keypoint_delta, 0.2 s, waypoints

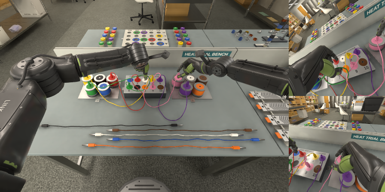R 186 449 535, -59 80 12, 10 -7 99, 16, tips 15 25 125, 15 68 125, 7 44 75, -9 41 67, -21 39 60. L 5 445 515, 11 99 5, 8 4 -100, 16, tips 15 -25 124, 15 -69 125, 7 -43 74, -10 -40 66, -21 -39 60. Base. Head 0 50. Camera 591, 0 77 64, 100 0 0

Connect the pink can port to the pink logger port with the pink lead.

R500498493499501495500501504t500499500i500501500m500500500r500500500l500500500 L507497500485501495484500504t500501500i500500500m500500499r500500500l500500500 B500500500
